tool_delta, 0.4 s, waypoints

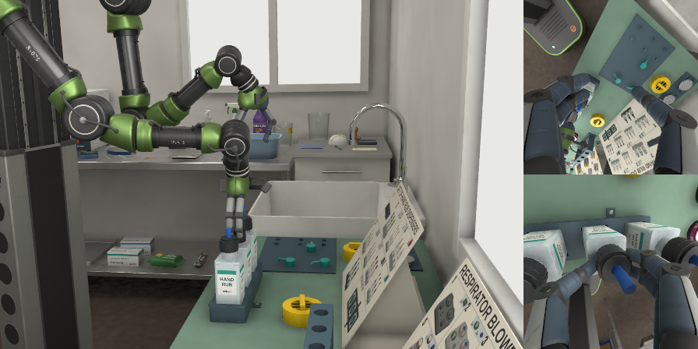R -71 425 1336, -4 96 -29, -9 -30 -95, 33, tips 0 -25 144, 12 26 146, -12 25 146. L -26 233 1631, 0 100 0, 94 0 34, 54, tips 0 36 145, 12 -35 146, -12 -35 146. Base. Camera 592, 0 20 98, 100 2 0

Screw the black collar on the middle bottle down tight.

R502501501500496519485t500533484i500471489m500472489 L500500500500500500501t500500500i500500500m500499500 B500500500
